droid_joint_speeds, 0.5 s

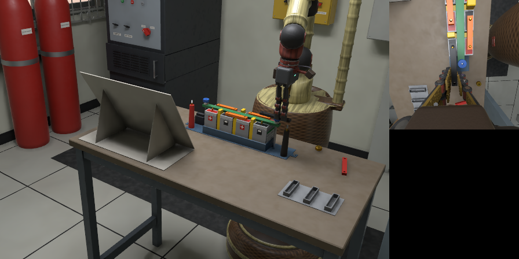R joints -10 -9 30 108 -1 50 107, 473 72 163, 0 -1 -100, -99 12 0, 15. Torso joints 186. Base. Camera 1799 413 713, -80 -42 -42, -47 88 2

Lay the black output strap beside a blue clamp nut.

[0.00, 0.01, 0.02, 0.01, 0.00, -0.04, 0.00, 1.00, 0.000, 0.000, 0.000, 0.000]
